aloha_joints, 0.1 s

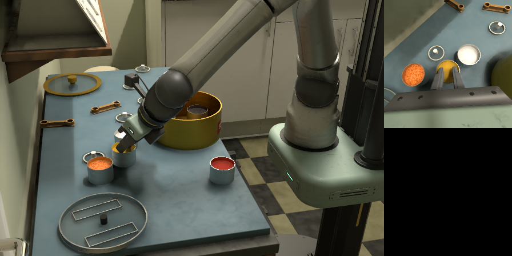R joints -51 27 -31 108 -35 39 96, 570 118 886, 44 -43 -79, -70 -71 0, 19. Torso joints 394. Base. Camera 638 1080 1452, -20 -86 -48, -98 22 2
[-0.889, 0.476, -0.539, 1.883, -0.619, 0.687, 1.667, 0.17, 0.394, 0.000, 0.000, 0.000]

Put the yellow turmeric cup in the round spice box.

[-0.870, 0.471, -0.524, 1.877, -0.598, 0.692, 1.642, 0.17, 0.394, 0.000, 0.000, 0.000]
